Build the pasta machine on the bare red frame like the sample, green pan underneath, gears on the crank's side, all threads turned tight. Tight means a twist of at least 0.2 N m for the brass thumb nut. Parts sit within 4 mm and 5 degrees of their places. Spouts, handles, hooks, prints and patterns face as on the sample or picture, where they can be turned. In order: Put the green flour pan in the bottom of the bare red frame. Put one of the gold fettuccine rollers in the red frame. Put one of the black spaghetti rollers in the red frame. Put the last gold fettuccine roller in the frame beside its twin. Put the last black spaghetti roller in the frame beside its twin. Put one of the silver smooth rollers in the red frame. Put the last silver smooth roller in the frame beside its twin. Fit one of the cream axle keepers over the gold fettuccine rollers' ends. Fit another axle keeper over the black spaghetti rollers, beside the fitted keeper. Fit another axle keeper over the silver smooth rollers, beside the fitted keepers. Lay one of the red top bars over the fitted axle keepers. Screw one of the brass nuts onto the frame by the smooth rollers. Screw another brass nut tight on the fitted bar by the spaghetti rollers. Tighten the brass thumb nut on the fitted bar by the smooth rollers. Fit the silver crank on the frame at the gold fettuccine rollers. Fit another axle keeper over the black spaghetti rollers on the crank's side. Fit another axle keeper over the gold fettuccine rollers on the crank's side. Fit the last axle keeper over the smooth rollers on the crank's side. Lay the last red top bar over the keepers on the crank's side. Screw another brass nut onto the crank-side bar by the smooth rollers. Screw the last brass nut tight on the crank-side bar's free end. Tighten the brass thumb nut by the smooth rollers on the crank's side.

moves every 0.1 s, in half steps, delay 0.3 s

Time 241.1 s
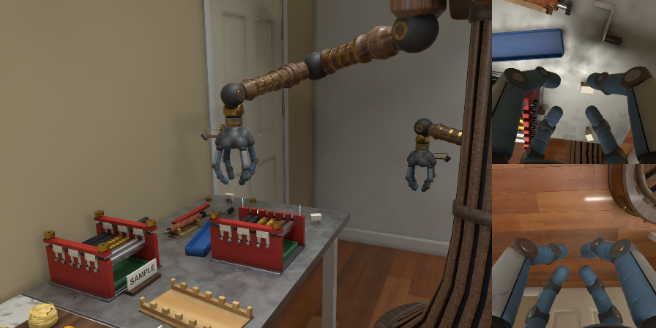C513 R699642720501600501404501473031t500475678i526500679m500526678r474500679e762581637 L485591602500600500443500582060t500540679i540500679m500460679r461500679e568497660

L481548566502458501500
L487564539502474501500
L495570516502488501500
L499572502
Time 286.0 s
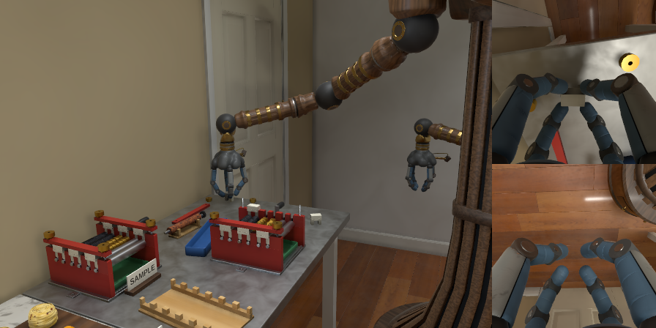C513 R699642720501600500404501473031t500475678i526500679m500526678r474500679e762580637 L477620656500600500599500516033t500526678i526501678m499473678r473500678e579526655

L528468425500496497500e515498507
L533478406498496499500e516504505
L535478400498496499500m502505498r505502498e514510501
L538478397498496499500e510512497
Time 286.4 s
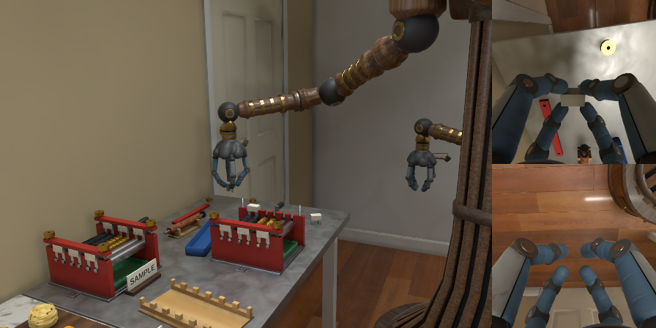C513 R699642720501600500404501473031t500475678i526500679m500526678r474500679e762580637 L481609645500600501598500518033t500526678i526501678m499473678r473500678e583524659

L536476396498496499500e504512495
L536476396498496499500e498512493
L536478396498496499500e493512489
L536478396500496497500e487512487
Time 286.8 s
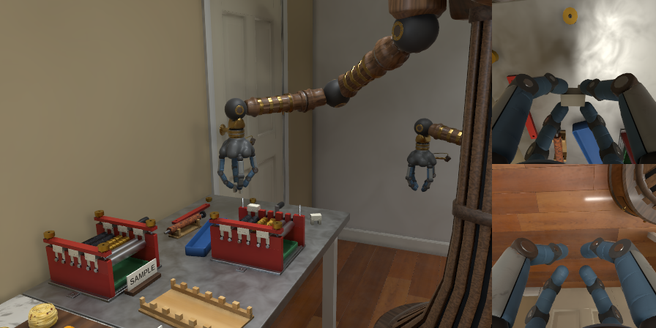C513 R699642720501600500404501473031t500475678i526500679m500526678r474500679e762581637 L489604624499600501598501521033t500526678i526501678m499473678r473500678e587526659

L536478396500496497500e483514486
L535478398498496499500e480514484
L536478399498496499500e476512481
L536478399498496499500i496497498m502504498e469512478
